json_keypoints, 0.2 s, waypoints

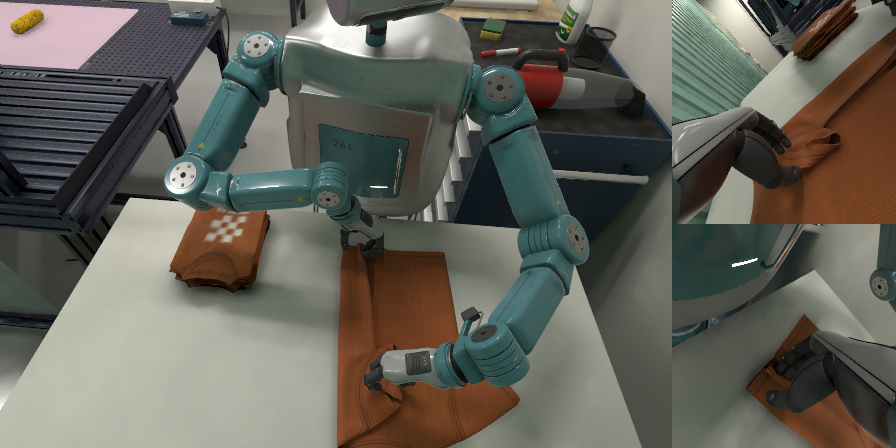R 295 32 40, 5 -21 -98, -24 95 -21, 30, tips 15 24 124, 21 69 125, 4 69 125. L 567 163 36, 3 -12 -99, -24 96 -12, 32, tips 15 -24 124, 21 -70 126, 4 -70 126. Base. Camera 814 117 751, -62 -16 -77, -27 96 1
{"right": {"points": [289.3, 56.8, 156.8, 301.3, 8.2, 45.0, 289.2, 55.4, 34.3], "thumb": [15.0, 24.2, 124.1], "index": [21.2, 69.1, 125.3], "middle": [3.8, 69.2, 125.1]}, "left": {"points": [563.8, 176.8, 155.2, 560.7, 187.4, 32.9, 573.3, 137.8, 39.2], "thumb": [15.0, -23.6, 124.4], "index": [20.7, -70.4, 125.6], "middle": [4.1, -69.9, 125.5]}, "base": [0.0, 0.0, 0.000]}

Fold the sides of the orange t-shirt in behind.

{"right": {"points": [292.4, 45.0, 155.2, 301.4, 8.4, 38.5, 288.9, 56.8, 33.2], "thumb": [15.0, 24.3, 123.9], "index": [21.2, 69.2, 125.2], "middle": [3.8, 69.7, 125.2]}, "left": {"points": [565.2, 168.5, 153.7, 560.3, 188.8, 32.7, 572.9, 138.6, 34.9], "thumb": [15.1, -22.8, 124.2], "index": [20.7, -70.3, 125.7], "middle": [4.0, -69.7, 125.5]}}
